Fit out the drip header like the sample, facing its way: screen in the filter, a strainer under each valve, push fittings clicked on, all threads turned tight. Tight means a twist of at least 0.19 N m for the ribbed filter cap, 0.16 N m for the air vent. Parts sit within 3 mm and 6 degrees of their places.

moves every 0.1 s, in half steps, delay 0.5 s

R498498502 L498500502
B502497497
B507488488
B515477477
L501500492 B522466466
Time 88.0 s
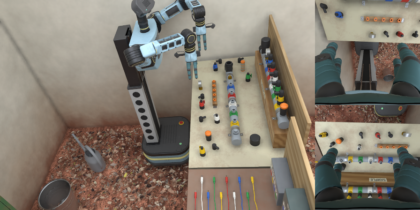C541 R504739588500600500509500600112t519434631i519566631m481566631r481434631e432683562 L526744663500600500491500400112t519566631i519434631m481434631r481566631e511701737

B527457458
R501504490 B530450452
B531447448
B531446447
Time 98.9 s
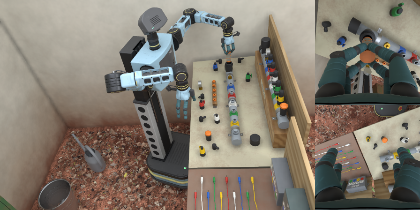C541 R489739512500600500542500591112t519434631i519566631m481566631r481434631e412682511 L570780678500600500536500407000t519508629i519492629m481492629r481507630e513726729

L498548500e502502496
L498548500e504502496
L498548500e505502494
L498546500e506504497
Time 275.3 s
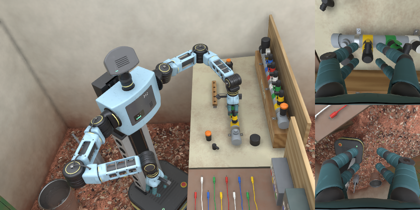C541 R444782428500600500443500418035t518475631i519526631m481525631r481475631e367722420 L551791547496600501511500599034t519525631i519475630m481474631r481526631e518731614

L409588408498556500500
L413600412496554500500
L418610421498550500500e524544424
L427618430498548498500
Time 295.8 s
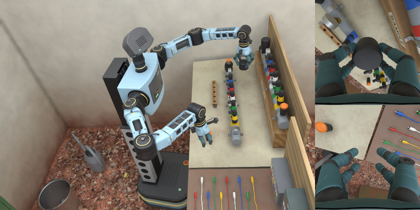C541 R507782492513599498530494405035t518475631i519526631m481525631r481475631e440722443 L584768622500600500575500434039t519528630i519472631m481472631r481528631e516725656

R560502633451390473500
R560504633446392474500
R560506633440394474500
R560510633436396475500
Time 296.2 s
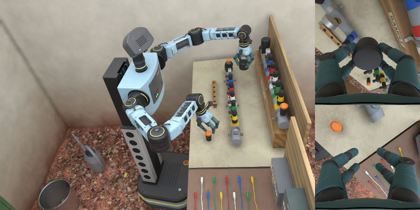C541 R517781512530595495579472445035t518475631i519526631m481525631r481475631e456720450 L584768622500600500575500434039t519528630i519472631m481472631r481528631e516725656

R558514631430398474500
R557520629426400476500
R555526623420402475500
R550536612418408477500
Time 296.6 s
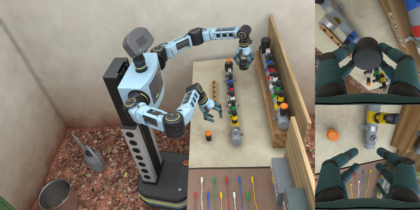C541 R527782533546588493589454508035t518475631i519526631m481525631r481475631e473717464 L584768622500600500575500434039t519528630i519472631m481472631r481528631e516726656

R541546591420418479500
R529550565430430480500
R518540538451452487500
R508522517473474491500
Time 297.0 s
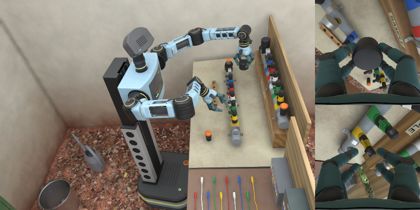C541 R537784554562578491560460569035t518475631i519526631m481525631r481475631e486714486 L584769623500600500575500434039t519528630i519472631m481472631r481528631e516726656

hold
hold
hold
hold
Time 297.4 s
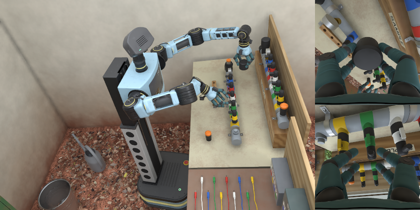C541 R544792568574567490519493598035t518475631i519526631m481525631r481475631e490714508 L584769623500600500575500434039t519528630i519472631m481472631r481528631e516726656

R508508497t500503499i500495499m500495499r500506499
R521518494t500514496i500479493m500479493r500521493
R529526493t500506499i500491498m500491498r500509498
R533528493t500515495i500478491m500478491r500522491
R529526493t500494502i500510503m500510503r500490503
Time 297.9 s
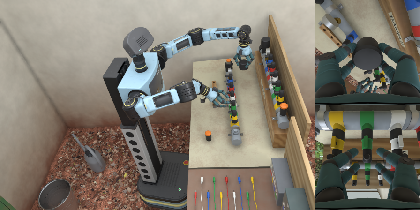C541 R545793570576564491512500599035t518475631i519526631m481525631r481475631e490715513 L584768622500600500575500434039t519528630i519472631m481472631r481528631e516726655

R525522495i500512504m500512504
R521524494500500502500m500515505r500485505
Rm500511503r500492502 Lt500485496r500476491
Rm500505502r500497501
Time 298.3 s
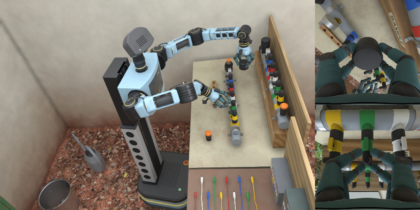C541 R549796569576564491512500599013t518484629i519513628m481513628r481488628e490716513 L584768622500600500575500434039t519528630i519472631m481472631r481528631e516726656

Rm500499500
Rr500501500
hold
hold
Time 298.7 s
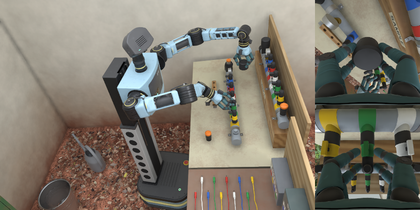C541 R553800568576564490512500599026t518479630i519521630m481522631r481478631e491720514 L584769623500600500575500434039t519528630i519472631m481472631r481528631e516726655

Rt500507501m500492500r500508500
Rt500510500m500487499r500513499
Rt500508500m500487499r500513499
Rm500486498r500514498
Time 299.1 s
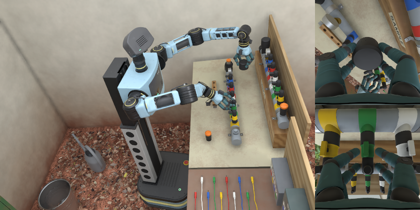C541 R553800568576564491512500599028t518478631i519522631m481524631r481477631e491720514 L584768623500600500575500434039t519527630i519472631m481472631r481528630e516726656

Rt501503500m500484496r500515496
Rt501505500
Rt501506499
Rt501507498r500514496
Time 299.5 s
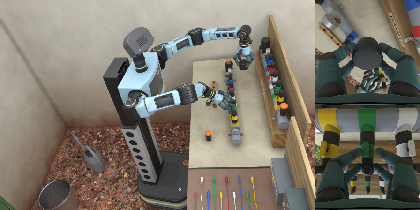C541 R553800568576564491512500599021t518485631i519523631m481519632r481481632e491720514 L584769622500600500575500434039t519527630i519472631m481472631r481528630e516726656

Rt500508497
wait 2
Rt499505499
Rt499507498
Rt499510497
Rt499512496
Rt500513495
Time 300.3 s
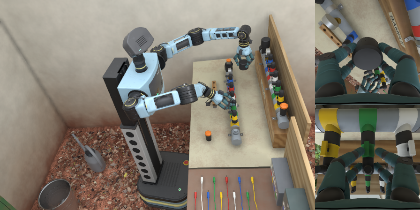C541 R553800568576564491512501599019t519488632i519523631m481520634r481483633e491720514 L584768622500600500575500434039t519527630i519472631m481472631r481528630e516726655

Rt500514494r500512496
hold
hold
hold
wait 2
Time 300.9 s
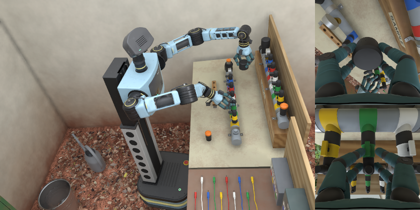C541 R553800568576564490512501599017t518490632i519523631m481521634r481484633e491720514 L584768622500600500575500434039t519527630i519472631m481472631r481528630e516726655

Rt500499500m500491498r500505498
Rt500499500m500499500r500499500
Rt500498500i500502500m500502500r500498500
Rt500497500i500505500m500505500r500497500
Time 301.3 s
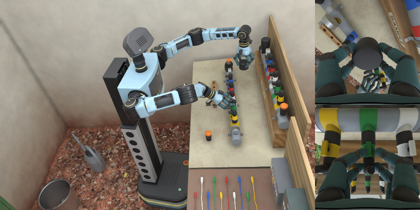C541 R553800568576564490512501599014t518492631i519523631m481522634r481485633e491720514 L584768622500600500575500434039t519527630i519472631m481472631r481528630e516726656

Rt500487499i500511500m500509498r500491499
Rt500485499i500507500m500504498r500491498
Rt500490500i500502500m500499498r500495499
Ri500496500m500496498r500500499
Rt500501500i500493500
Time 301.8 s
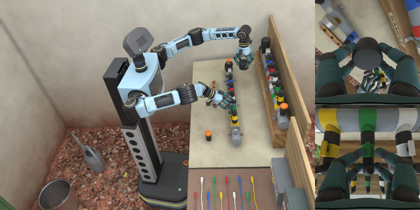C541 R553800568576564490512501599018t518489632i519523631m481523634r481482633e491720515 L584768623500600500575500434039t519527630i519472631m481472631r481528630e516726656

hold
R496498498499500492500m500499500 Lt499486497i501524493m501525492r501476492
R494500499498500478500m500499500e501516510 Li501524493m501525492r501476492
R490502499496500463500e501532510 Li501524493m501525492r501476492
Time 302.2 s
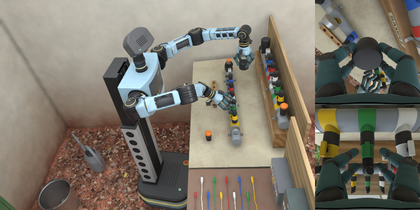C541 R553800569576564491512500599039t518476631i519530631m481527632r481474632e491720515 L584769623500600500575500434039t519527630i519472631m481472631r481528630e516726656

R488502501495500455500e503552512 Li501524493m501525492r501476492
R486502500495500451500e499564512 Li501524492m501525492r501476492e503502494
R486504500495500449500e496566516 Li501524492m501525492r501476492
R486504500495500449500e493558531 Li501524492m501525492r501476492
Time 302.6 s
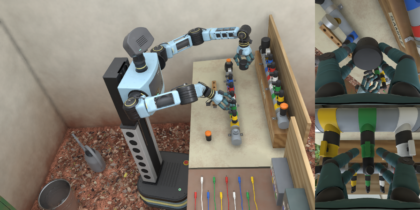C541 R553800568577563490512500599032t518477631i519524631m481524631r481476631e491720515 L584768622500600500575500434039t519528630i519472631m481472631r481528630e516726656

R486506500495500453500e489542543 Li501524493m501525492r501476492
R490502503496500465500e491528543 Li501524493m501525492r501476492
R492500501e495516530 Li501524492m501525492r501476492
Li501524492m501525492r501476492
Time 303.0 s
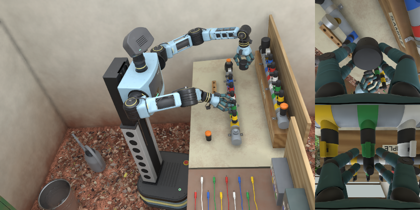C541 R552800568590543489512500599031t518477631i519524631m481524631r481476631e491726516 L584768623500600500575500434040t519528631i519472631m481472631r481528631e516726656

Li501524493m501525492r501476492
Li501524493m501525492r501476492
Li501524493m501525492r501476492
Rt501508500m500492500 Li501524492m501525492r501476492
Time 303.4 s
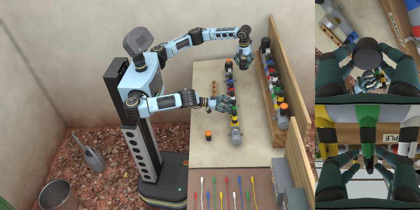C541 R551801569597521488512500599031t518477631i519524631m481524631r481476631e490734522 L584769623500600500575500434040t519528631i519472631m481472631r481528631e516725656

Rt501512500m500489500 Li501524492m501525492r501476492
Rm500490500 Li501524493m501525492r501476492
Rt500506500 Li501524493m501525492r501476492
Rm500491499 Li501524493m501525492r501476492
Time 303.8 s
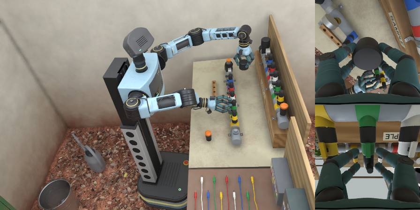C541 R551801569597519488512500599031t518477631i519524631m481524631r481476631e490735523 L584768622500600500575500434040t519528631i519472631m481472631r481528631e516726655

Rt499502500m500489498 Li501524492m501525492r501476492
Rt499503500m500487496 Li501524492m501525492r501476492
Rt499505499m500488495 Li501524493m501525492r501476492
Rt500507498m500490495 Li501524493m501525492r501476492
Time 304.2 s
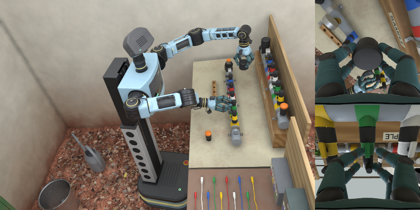C541 R551801569597519488512500599020t519487631i519524631m481516632r481476631e490735523 L584769623500600500575500434040t519528631i519472631m481472631r481528631e516726655

Rt500508497m500493495 Li501524493m501525492r501476492
Rt501509496m500495496 Li501524492m501525492r501476492
Rt501510495m500496496 Li501524492m501525492r501476492
Rm500497497 Li501524493m501525492r501476492
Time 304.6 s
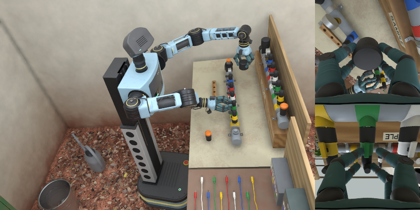C541 R551801569597519488512500599021t518487632i519524631m481511632r481476631e490735523 L584768623500600500575500434040t519528631i519472631m481472631r481528631e516726655

R498498502m500497498 Li501524493m501525492r501476492
Rt499508497m500496500 Li501524493m501525492r501476492
Rt500504499m500497500 Li501524492m501525492r501476492
Rt500499500m500499500 Li501524492m501525492r501476492
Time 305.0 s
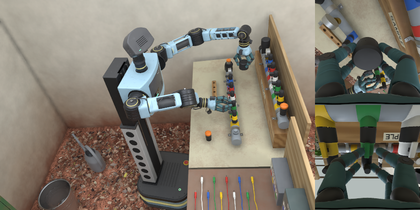C541 R551801568597519488512501599019t519489631i519524631m481512630r481476631e490734523 L584768622500600500575500434040t519528631i519472631m481472631r481528631e516726655

Rt500498500i500502500m500501499r500498500 Li501524493m501525492r501476492
Rt500496500i500505500m500504499r500495500 Li501524493m501525492r501476492
Rt500487500i500508500m500510500r500492500 Li501524493m501525492r501476492
Rt500486500i500504500r500497500 Li501524492m501525492r501476492
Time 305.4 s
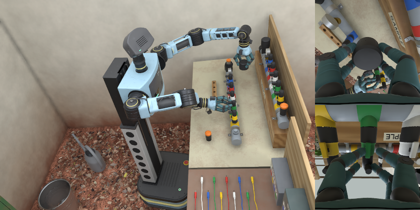C541 R551801568597519488513501599017t519490630i519524631m481514630r481476631e490734523 L584768622500600500575500434040t519528631i519472631m481472631r481528631e516726655

Rt500490500i500498500m500507501r500502500 Li501524492m501525492r501476492
Rt500497500i500495500r500505500 Li501524493m501525492r501476492
Ri500496500r500504500 Li501524493m501525492r501476492
Li501524493m501525492r501476492
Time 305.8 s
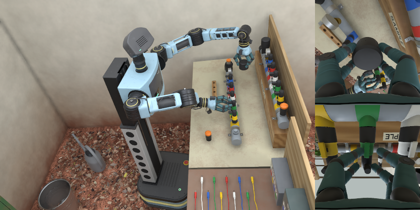C541 R551801569597519488512500599025t519486631i519526631m481516630r481473631e490734523 L584769623500600500575500434040t519528631i519472631m481472631r481528631e516726655

R498498498502500504500m500501500 Li501524492m501525492r501476492
R498498498502500514500e504498480 Li501524492m501525492r501476492
R502496498503500525500 Li501524493m501525492r501476492
R504496496504498535500 Li501524493m501525492r501476492
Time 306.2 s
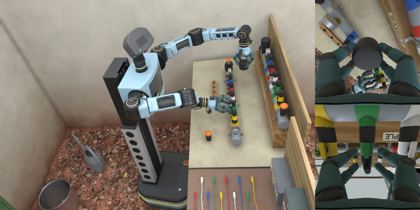C541 R551801569597519488512500599036t519474631i519526631m481524631r481474631e490734523 L584768623500600500575500434040t519528631i519472631m481472631r481528631e516726655

R504494496506498541500e507468454 Li501524493m501525492r501476492
R504494496507498545500 Li501524492m501525492r501476492
R504494498507500547500 Li501524492m501525492r501476492
R506494499507500547500 Li501524493m501525492r501476492
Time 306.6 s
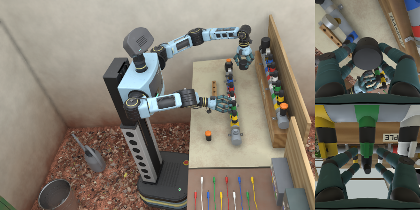C541 R551801569597523488512500599035t519475631i519525631m481525631r481475631e490734522 L584768623500600500575500434040t519528631i519472631m481472631r481528631e516726655

R504494498506500539500e500470480 Li501524493m501525492r501476492e502502496
R502494500503498525500 Li501524493m501525492r501476492
R500496500503498512500 Li501524492m501525491r501476492
Li501524492m501525491r501476492
